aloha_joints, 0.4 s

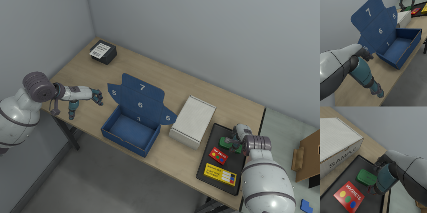R joints 72 50 -73 68 65 -41 17, 848 -434 59, -1 1 -100, 100 9 -1, 64, tips 21 16 153, 29 100 154, 6 100 154. L joints 27 27 -7 118 36 -88 -3, 618 234 158, 0 1 -100, -91 43 0, 119, tips 21 14 152, 29 -127 154, 5 -130 155. Torso joints 544. Base. Camera 284 -232 987, 52 18 -84, 45 -89 8
[0.465, 0.471, -0.119, 2.067, 0.633, -1.542, -0.046, 1.00, 0.021, 0.014, 0.152, 0.029, -0.127, 0.154, 0.005, -0.130, 0.155, 1.261, 0.875, -1.281, 1.183, 1.143, -0.712, 0.290, 0.54, 0.021, 0.016, 0.153, 0.029, 0.100, 0.154, 0.006, 0.100, 0.154, 0.544, 0.000, 0.000, 0.000]

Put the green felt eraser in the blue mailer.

[0.464, 0.471, -0.118, 2.067, 0.634, -1.542, -0.046, 1.00, 0.021, 0.014, 0.152, 0.030, -0.130, 0.154, 0.005, -0.130, 0.155, 1.239, 0.858, -1.285, 1.154, 1.134, -0.675, 0.284, 0.53, 0.021, 0.016, 0.153, 0.029, 0.100, 0.154, 0.006, 0.100, 0.154, 0.544, 0.000, 0.000, 0.000]
